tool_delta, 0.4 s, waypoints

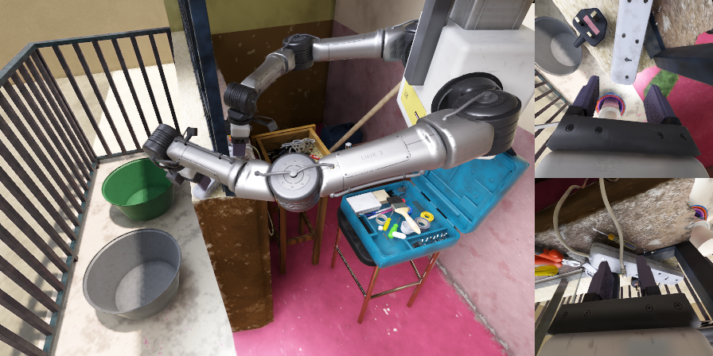R -113 555 756, -14 99 -2, 13 0 -99, 38. L -230 557 612, 15 94 31, 90 0 -44, 70. Base. Camera 1686, -2 67 74, 100 4 0

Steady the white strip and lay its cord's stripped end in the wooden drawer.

R484500520499503499500 L501499543500500499500 B500500500
